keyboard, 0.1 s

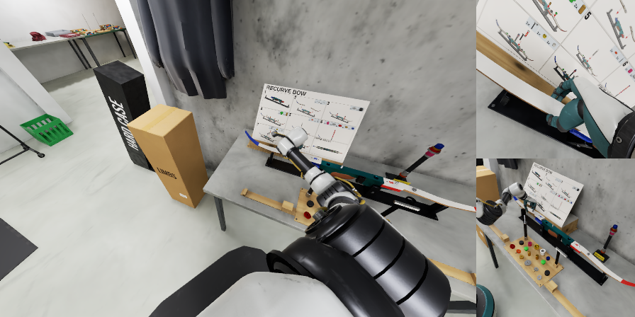R 291 634 631, 4 100 -2, 42 0 91, 33, tips 14 24 124, 24 71 125, 6 71 125, -10 43 56, -22 42 51. Base. Head -34 47. Camera 756, 0 73 68, 100 0 0

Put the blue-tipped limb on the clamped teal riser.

> f4 x15
